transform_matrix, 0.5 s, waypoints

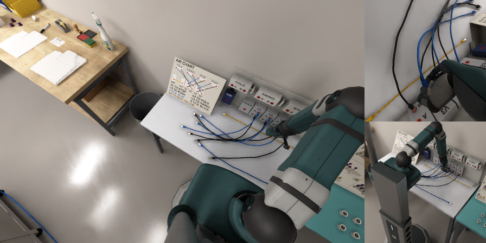R 571 -123 972, 37 -64 -67, 11 75 -65, 1, tips 18 36 106, 18 59 107, 6 45 63. Base. Camera -7 205 1846, 38 22 -90, 50 -86 0
matrix: -0.921 0.114 0.374 0.571 -0.168 0.749 -0.641 -0.123 -0.353 -0.653 -0.670 0.972; gripper: 0.001; thumb: 0.018 0.036 0.106; index: 0.018 0.059 0.107; middle: 0.006 0.045 0.063
base: 0.000 0.000 0.000

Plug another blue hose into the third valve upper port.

matrix: -0.918 -0.014 0.397 0.625 -0.278 0.736 -0.617 -0.128 -0.284 -0.677 -0.680 0.954; gripper: 0.000; thumb: 0.018 0.043 0.102; index: 0.019 0.052 0.103; middle: 0.006 0.045 0.062
